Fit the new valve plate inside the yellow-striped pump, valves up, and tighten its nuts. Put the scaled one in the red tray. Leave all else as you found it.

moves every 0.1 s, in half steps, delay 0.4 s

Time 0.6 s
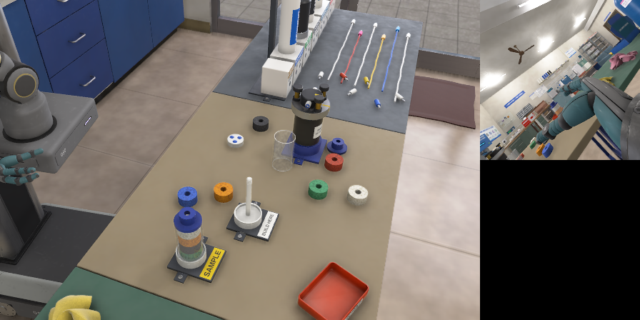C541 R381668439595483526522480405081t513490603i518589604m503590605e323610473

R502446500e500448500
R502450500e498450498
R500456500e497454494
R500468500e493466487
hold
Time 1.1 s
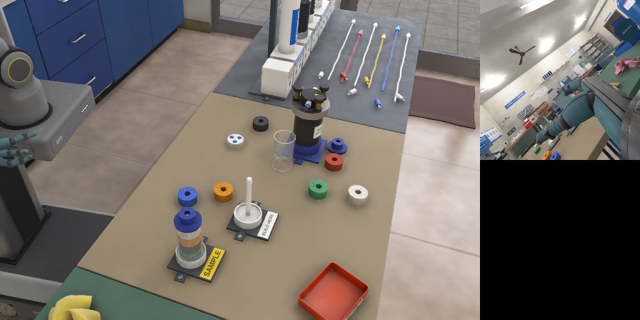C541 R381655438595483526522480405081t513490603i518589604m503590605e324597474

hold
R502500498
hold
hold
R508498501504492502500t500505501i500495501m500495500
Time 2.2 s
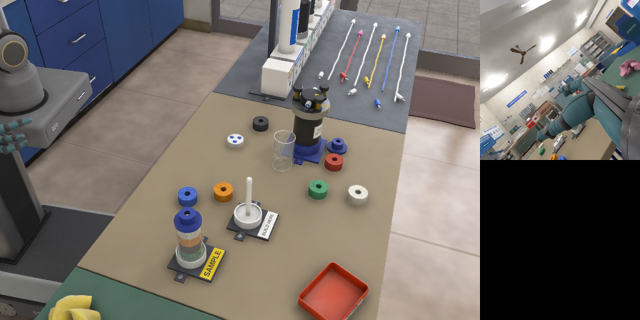C541 R382647439594483529526482405078t513494604i518584605m503585605e323588472

R599482533547400570500t500506500i500497500m500499500
R603480536539404585500t501520496i500489498m500495498
R604482540530412596500t500501500i500497500m500497500
R604480540515424604500t500505499i500494499m500496499
R604480544498434606500t501516496i500487497m500491499
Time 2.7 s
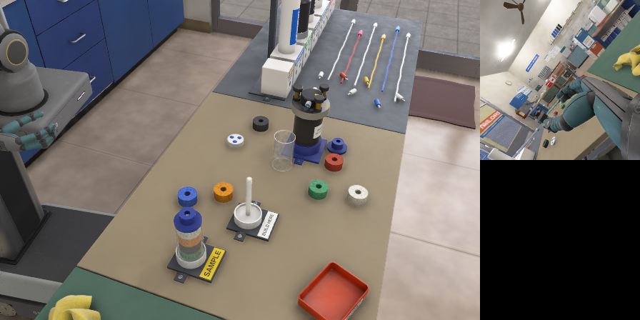C541 R393645444570485569571512431043t513511605i518566606m503567605e332586472

R604478544480444604500t500497500i500502500m500499500
R604478546465452601500t500494501
R604478546447462593500i500509502
R601480548432470583500m500502501
R601482549420478568500
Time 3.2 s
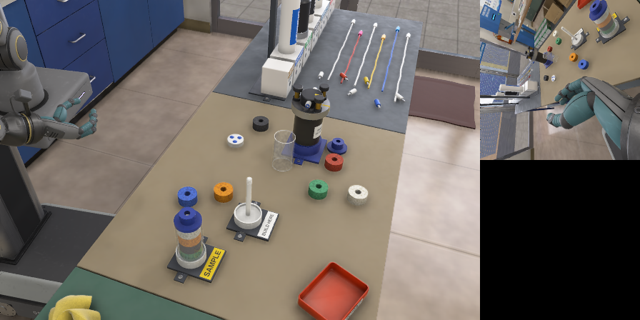C541 R413641453521499598567573487024t513523603i518557604m503561604e351586470

R601486553410484552500
R598488555404490532500
R596490557402492515500
R595490555402492493500
R592490557404492477500
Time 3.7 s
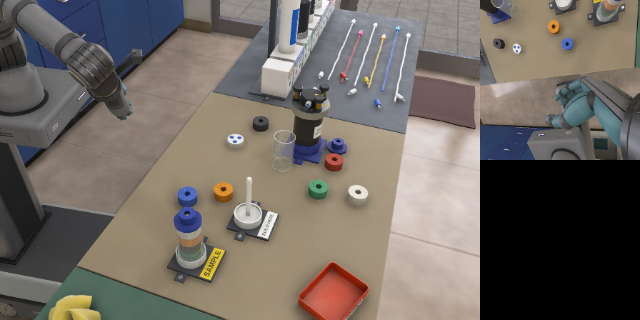C541 R433639462482536592513593466032t513517604i518562605m503562605e374591475

R588492556410492458500
R586494556418490443500
R579496551431488432500
R571498546444484427500e448460549
R560500537461484433500
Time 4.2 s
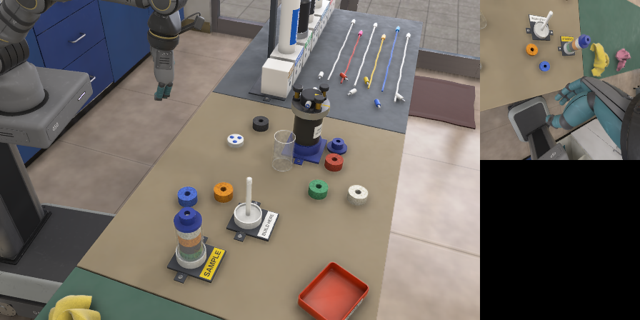C541 R453638472472584547507551414032t513517604i518562605m503562605e387590493

R549504532474482443500
R534504522485486458500
R521504512491490471500
R511502505
hold
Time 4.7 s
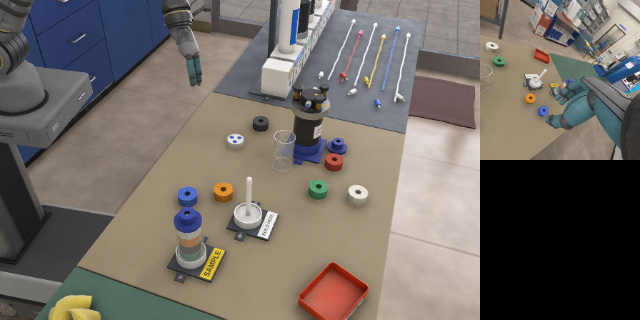C541 R471638480512599499524496403032t513517604i518562605m503562605e379582507

R500500498500500498500
hold
hold
hold
hold
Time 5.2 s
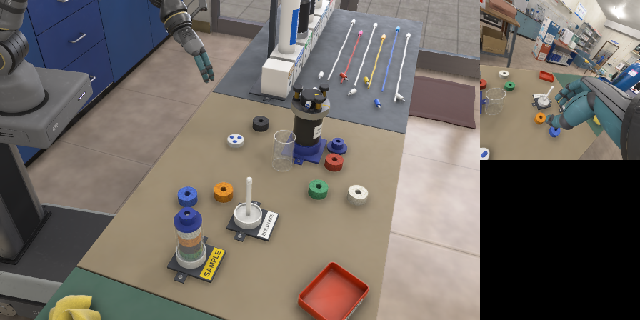C541 R477638483533594493528483406032t513517604i518562605m503562605e376580509

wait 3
B502502499
B507507497
B515515494
B524523491
B532530488
B538536485
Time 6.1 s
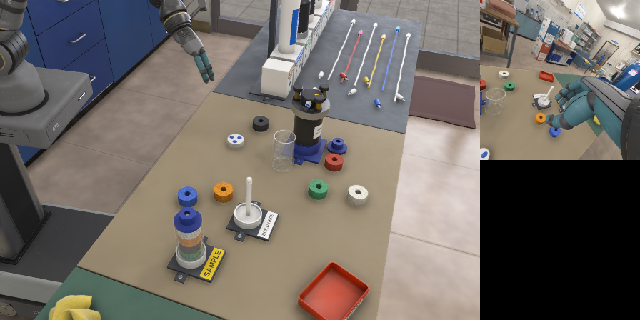C541 R477638483533594493528483406032t513517604i518562605m503562605e376580509

B543541483
B547545481
B550547480
R502500498 B551548480
B550548480
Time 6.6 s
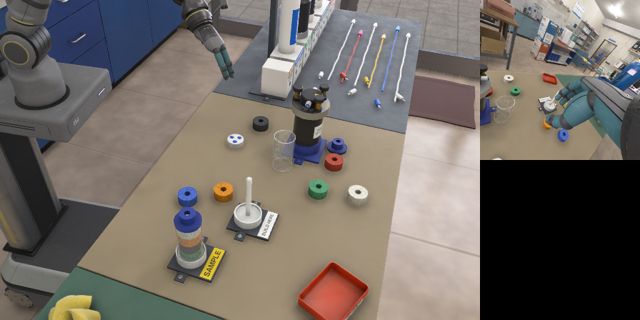C541 R491638487533594492525483405032t513517604i518562605m503562605e391580517

B548546481
B544542482
B540537484
B534532486
B526526490
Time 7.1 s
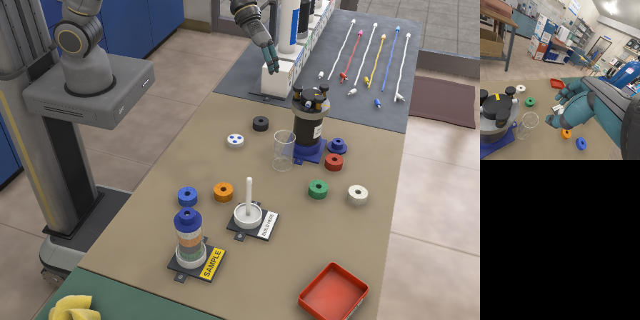C541 R519638494532594489518483403032t513517604i518562605m503562605e421580531

B518518493
B510510496
hold
hold
hold
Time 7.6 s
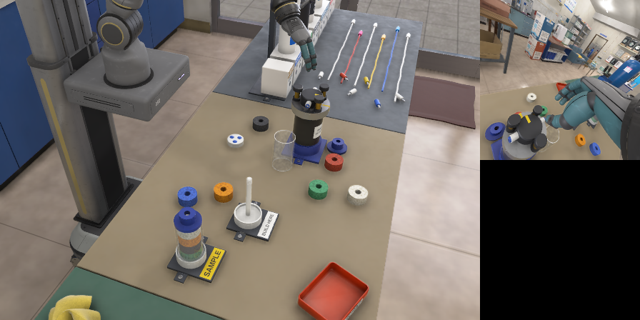C541 R541638498531594488513483402032t513517604i518562605m503562605e445580540

hold
hold
hold
R496506500509520507500t500498500i500502500m500502500
R492514503519544512500
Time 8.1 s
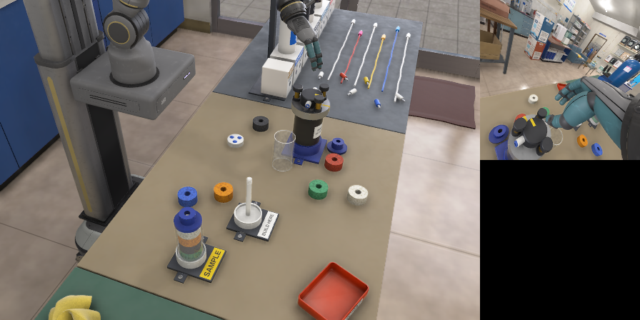C541 R543638498532594488512483402032t513517604i518562605m503562605e448580541

R487524507528572517500
R483532510532592520500
R474544513530604521500
R468556519526606521500
R472560515520592522500
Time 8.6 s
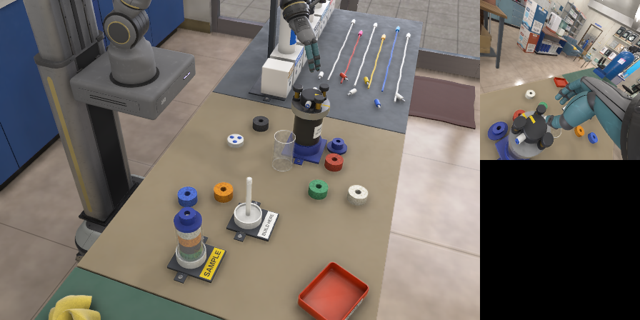C541 R542639498526596489498489401035t513516604i518563605m503563605e451581541

R481558510515576524500
R489552505510550519500
R494544501507528511500
R496530500
R498518498
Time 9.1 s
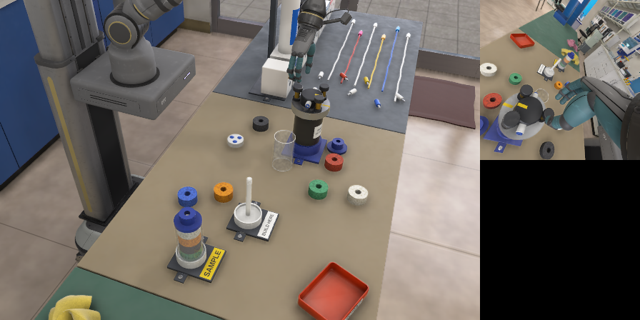C541 R537650502507600497434502425036t513515604i518564605m503564605e470599538

R500510498
hold
hold
hold
hold
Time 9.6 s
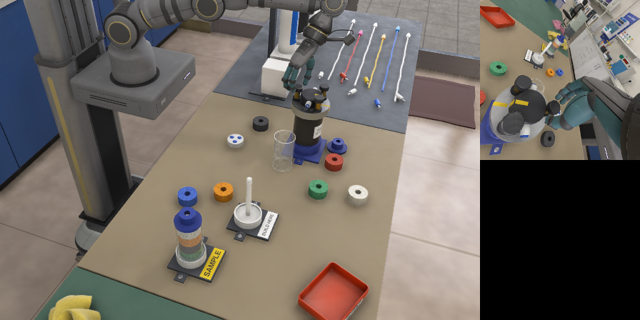C541 R536657502500600500422500438036t513515604i518564605m503564605e478614536

Rt500504500i500496500m500496500
R498500498t500505500i500494500m500495500
R498500498498498500500t500505500m500495500
Rt500504500i500494500m500495500
Rt500504500i500494500m500495500
R498498500500498500500i500494500m500495500
Rt500504500i500499500m500494500
R500500500502496500500t500504500m500494499
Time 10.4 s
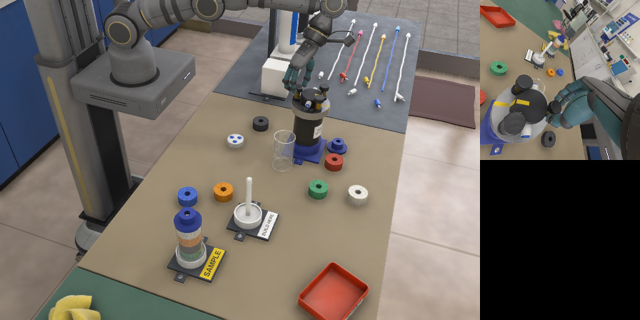C541 R536658502500600500422500437028t513519604i518559606m503560605e478614536

R500500500500492500500t499500500i500496499m500499499
R500500500500486500500t500508498i499490497m500497498
R500500500500472500500t501516495i499484495m500494497
R500500500500452500500t502522492i499482494m500492497
R500498500500420500500
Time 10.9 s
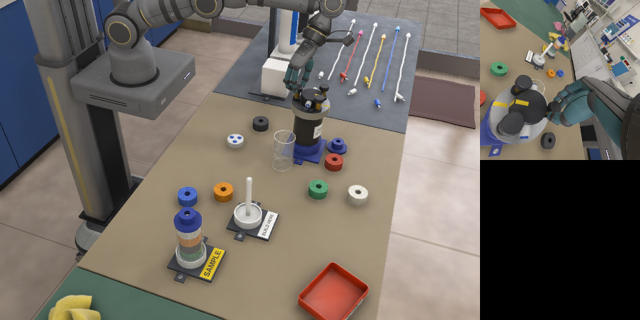C541 R536658502500600500423500436019t513523605i518556606m503554606e477612536

R500498500500394500500e421392505
R500498500500376500500i499483494
R500498500500368500500t503521492
R498500500500364500500m501493497
R498500500502364500500
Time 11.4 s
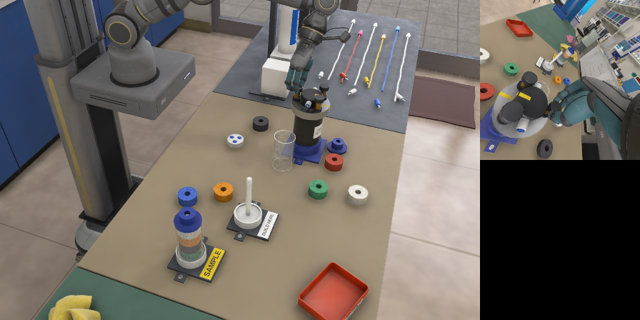C541 R536658502500600500442500419016t512525604i518554606m503553605e472602538

R498500500502366500500
R500500500502366500500
R500502500500370500500
R500502498500374500500
R500504498500374500500e459528381
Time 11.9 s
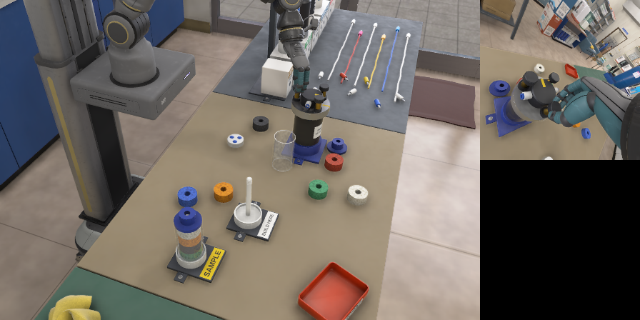C541 R536658502500600500532500405016t512524604i518553606m503552605e452583537

R502502498502370500500
R502498498504368498500
R502498496506366499500
R502498496506366499500
R502498496506364499500
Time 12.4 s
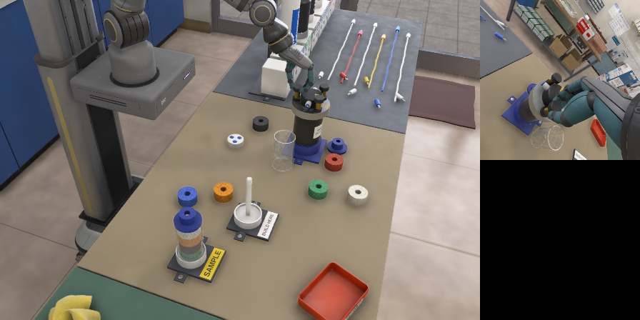C541 R535658502498600499595501470016t512525604i519554606m503553605e441580526

R502498498504364498500
R502500498504366500500
R500500498504388500500t501523492m501496499
R500502498504416502500
R498502498502448502500
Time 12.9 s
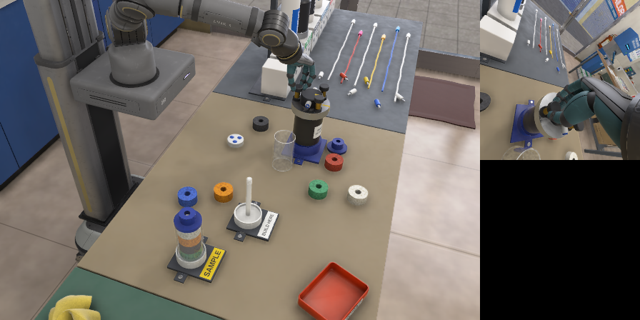C541 R536658502499600498579502562016t514524604i519553606m503551605e441601499

R498502500502470502500
hold
R500502500500494502500t499521492i498482493m500495498
hold
hold
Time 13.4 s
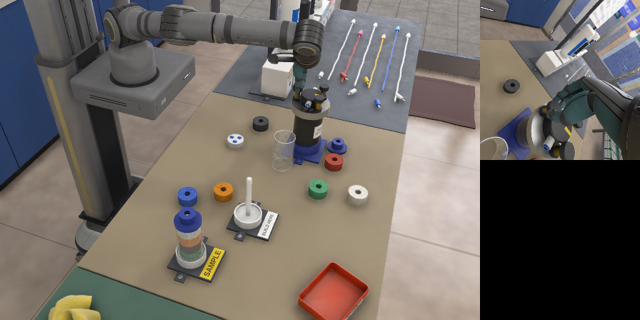C541 R536658502501600500515500599016t516525604i519554606m504551605e462618504

hold
R498502498502502502500t499513496i499489497m500497499
R496502500502504502500t500502500i500498500m500499500
R496502500502506502500t500499500i500501500m500501500
R496502500502512502500t500499500i500501500m500502500
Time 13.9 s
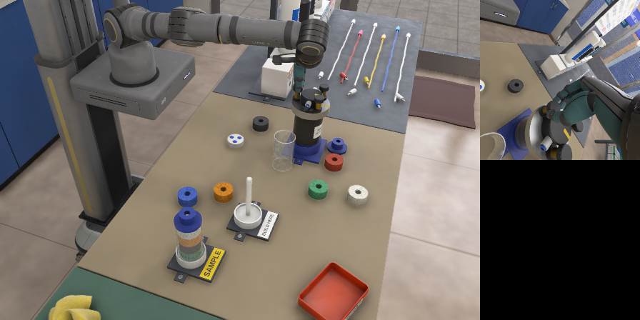C541 R536658502501600499509501600016t515524604i519554606m504551605e465620506

R498502498500530502500t500499500i500502500m500503500
R498502498500552502500t500498500i500503500m500503500
R498500498500584500500t500493500i500508499m500509500e401440447
R498498500502608500500t499494500i499508499m500507500
R498498502502624498500t498496500i499504499
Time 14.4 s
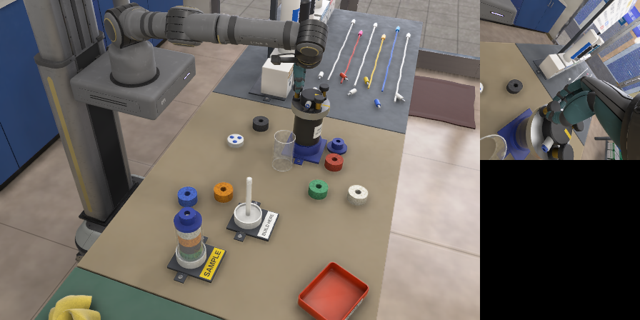C541 R536658502500600500513500599020t515522605i519556606m503553605e464619505

R498500502502632498500t498499500i499500500
R498502502500634498500
R498502502500634500500
R498504500500632500500
R500502500500632498500
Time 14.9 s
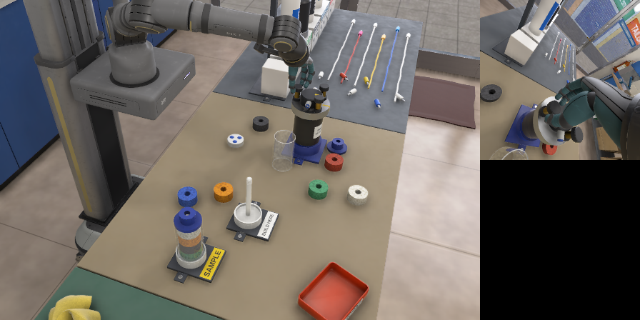C541 R536658502499600499572501570033t514516605i518563605m503561605e445606497

R500500496500630498500
R500498496498626498500
R503496494498626498500
R502496496496628500500e552512558
R504496496496632500500
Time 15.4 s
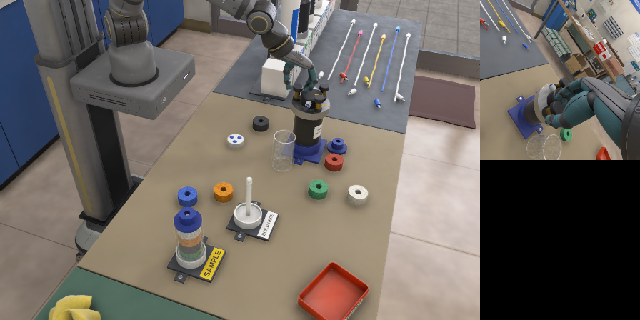C541 R535659503498600500598502481032t513516605i518560605m503561605e439583518

R504498496496634502500
R504498498496634502500
R502500500496634502500
R500502502498634502500
R500502502498632502500
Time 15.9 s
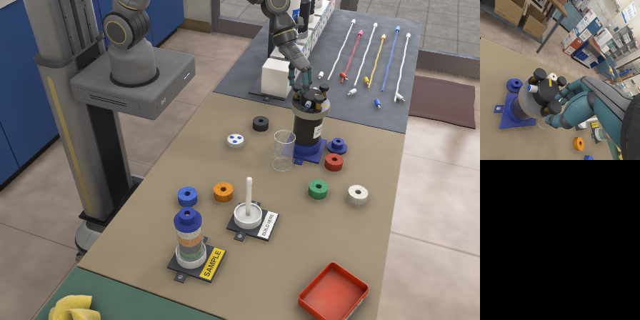C541 R535658502500600502544501410032t513516605i518562606m503561605e448581536

R500502502500618502500
R500502502500598502500
R498502502500564500500
R498500500500534500500
hold
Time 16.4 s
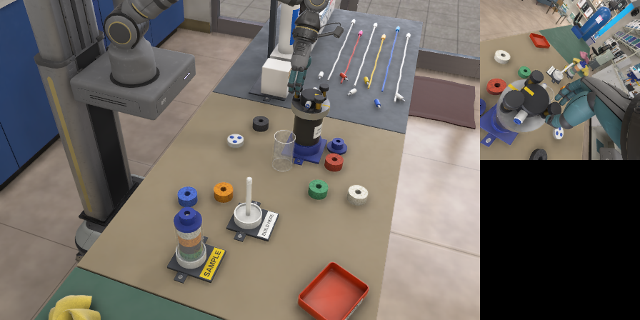C541 R536658502500600500450500413032t513516605i518562606m503561605e468596538

hold
hold
hold
Rt500506500i500494500m500496500
hold
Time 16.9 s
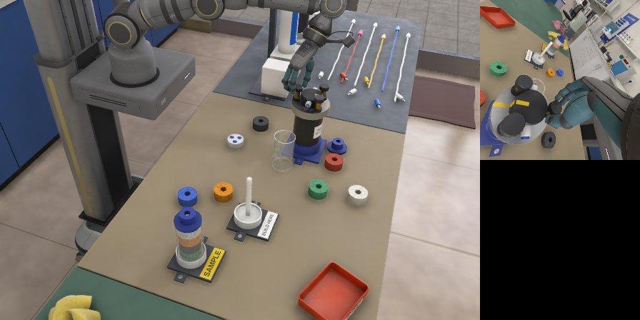C541 R536658502500600500422500437032t513516605i518562606m503561605e478614536

R498498500500498500500t500506500i500494500m500495500
Rt500505500i500493500m500495500
R498498500500496500500t500505500i500495500m500495500
R500500500500494500500t500500499i500499499m500495500
R500500500500486500500m500495500
R500500500500472500500t500506498i500493498m500499499
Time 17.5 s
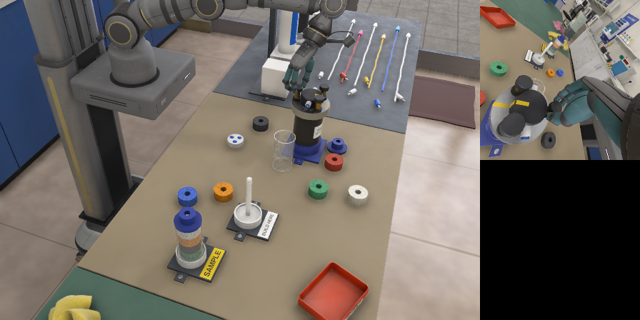C541 R536658502500600500422500437022t513522605i518556606m503557605e478614536

R500498500500438500500t500512498i499489498m500499499
R500498498500406500500t501517496i499486497m500497498e430388512
R500498500502380500500t501514497i499488497
R498500500502368500500t502515496i499488496m501496498
R498500500500364500500t502517495i499487496m501496498
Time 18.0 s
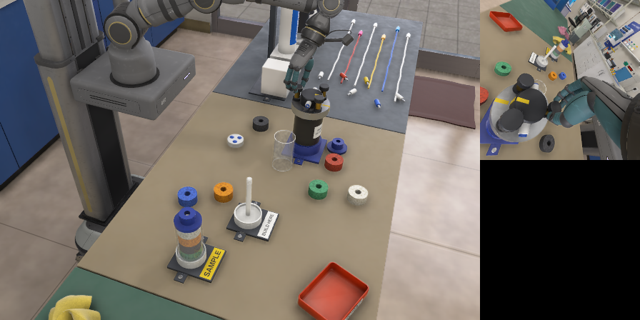C541 R536658502500600500430500429019t513523604i518555605m503553605e476610537

R498500500500362500500
R498500502500362500500t502517495
R498500502502362500500
R498502502502368500500
R498502500502374500500
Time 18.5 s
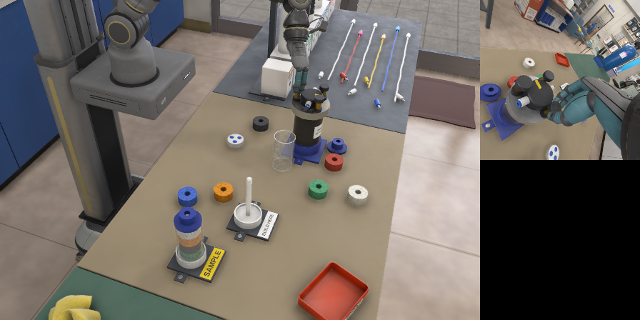C541 R536658502500600500509500400017t513524605i518553606m504553605e459587539

R498502500500378500500e456510407
R500502498502378500500
R500502498504376498500
R500498498506370499500
R500498498506366497500
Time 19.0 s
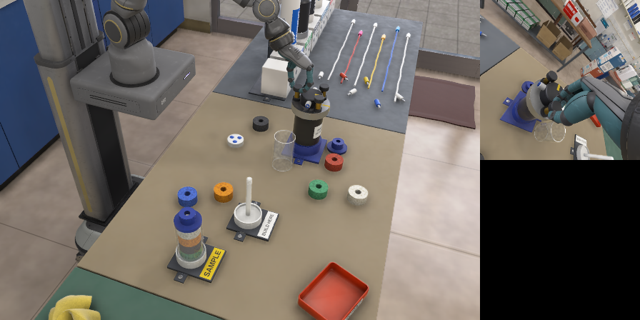C541 R535658502498600500587501452017t513525605i518555606m504554605e443579533

R500498498506364499500
R500498498504362498500
R500498498504362500500
R500500498504370500500
R500500498504390502500
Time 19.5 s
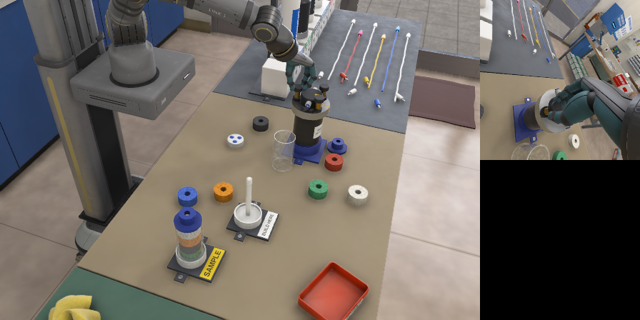C541 R535658502499600498591502541017t512524605i518554606m504553605e438591506

R498500500502418502500
R498500500502454502500
hold
hold
hold
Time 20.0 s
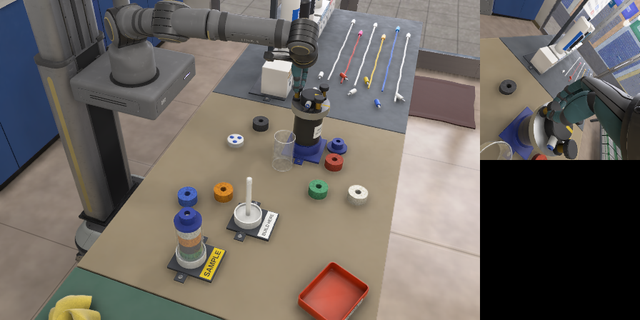C541 R536658502500600499523500597017t515524605i518554606m504553604e457614501

hold
Rt499509498i500492498m500498500
Rt500501500i500499500m500499500
R500500500500504500500t500499500i500501500m500501500
R500500500500510500500t500499500i500502500m500502500
R500500498500528500500t500498500i500502500m500503500
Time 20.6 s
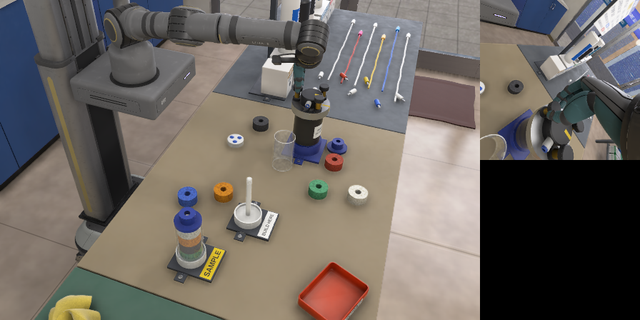C541 R536658502500600500509500600017t514524605i518554606m504553604e465619506

R498500498500552500500t500498500i500503500m500503500
R498500500500584500500t500493499i500508499m500507500
R498498500500610500500t499495499i500506499e382416461
R498498502500626500500t499497499i500504499
R498500502500632498500t499500500
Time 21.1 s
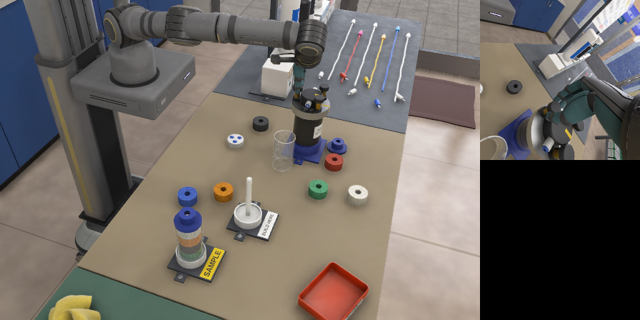C541 R536658502500600500515500599021t514522605i518556607m504555605e463618504

R498500502500632498500i500499500
R498502500500632498500
R498504500500632500500t499500500
R500502500500632500500
R500498498498630498500
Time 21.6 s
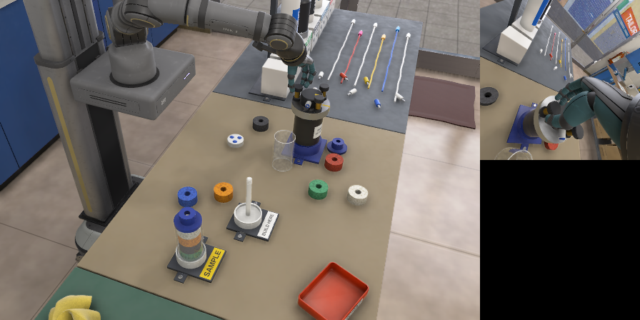C541 R536658502499600499578501562033t514517604i518563606m504561605e442600499

R500496496498626498500
R503496494498626498500
R502496496496630498500i499502500
R504496496496632500500e566526538
R504496498494634499500
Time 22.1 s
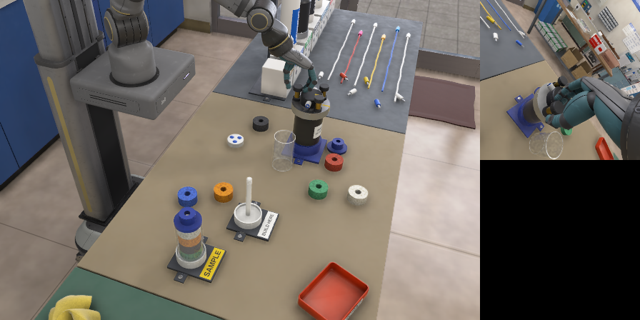C541 R535659503498600501596502472031t513517605i518560605m504561605e441580525

R504496496496634502500
R502500498496634502500i500499500
R500500500498634502500
R500502502498632502500
R500502502500618502500
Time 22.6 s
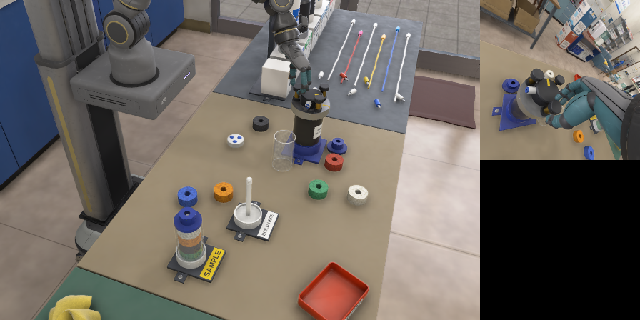C541 R535658502500600502535502406032t513517605i517562605m504561605e452582538

R500502502500598502500
R498500500500564502500
R498500500500534500500
hold
R498498500
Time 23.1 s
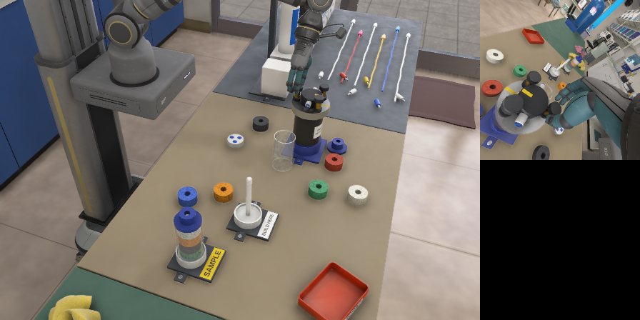C541 R536658502500600500443500418032t513517605i517561605m504561605e472601539

hold
hold
Rt500505500i500495500m500496501
R500498498500498500500
Rt500505500i500495500m500496500
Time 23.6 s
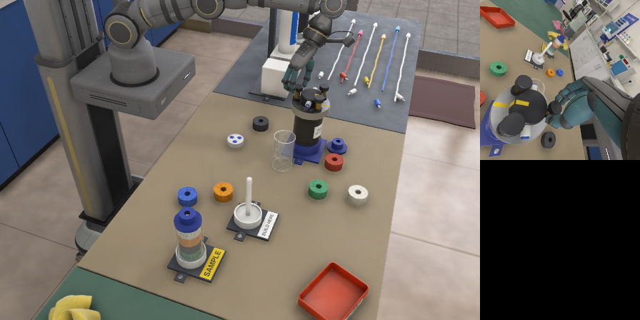C541 R536658502500600500422500437032t513517605i517561605m504561605e478614536

R500498498500498500500t500505500i500495500m500494500
R500500498500496500500t500504500i500499500m500494500
R500500500500494500500t500504500m500495500
R498500500500486500500t500501499i500497499m500499499
R498500500500472500500t501506498i500493498m500498498
R500500498500438500500t501510497i500490498m500497498
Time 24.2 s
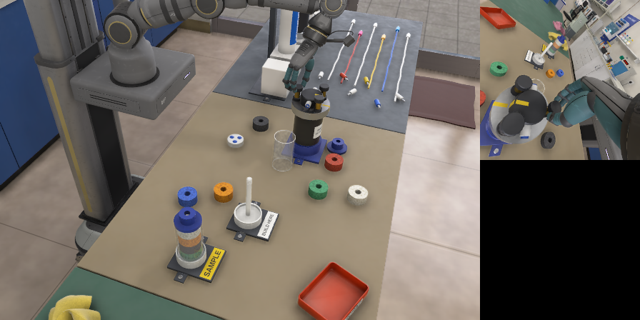C541 R536658502500600500423500437022t513522605i517557606m504557605e478613537

R500498498500406500500e432392513
R500498500500380500500t500510497m500497499
R498498500502368500500i500493498
R498498500502364500500t501512497i500493498
R498498502502362500500t502514496i500492497m500496499
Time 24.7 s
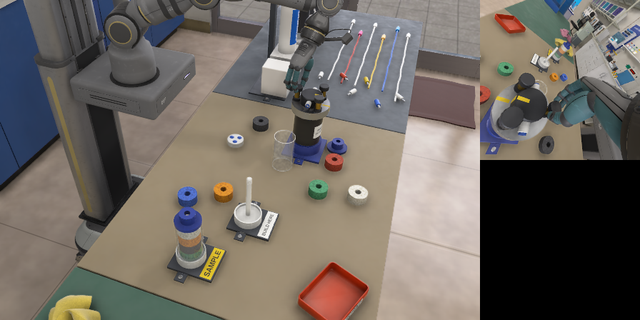C541 R536658502500600500434500425018t513524604i517555605m503554605e474606538

R498500502500362500500t502515496i499491497
R498500502500364500500
R498500500502368500500i499490497
R498500500502374500500
R500502498502378498500
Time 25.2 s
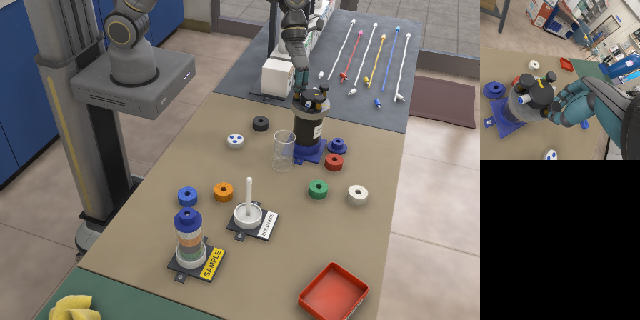C541 R536658502499600500520501402018t512524604i518554605m503554605e455584539

R500502498502378498500e461530379
R502500498502374498500
R502498498504370498500
R502496498506366499500
R502496498506364499500
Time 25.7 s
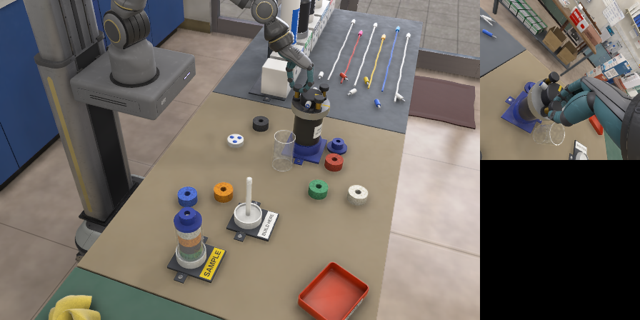C541 R535658502498600499591502459017t513525604i517555606m503554605e442579530

R500498498506362499500
R500498498506362501500
R500500498506370501500
R500500498504390502500
R498500500504418502500t498515495m501498499
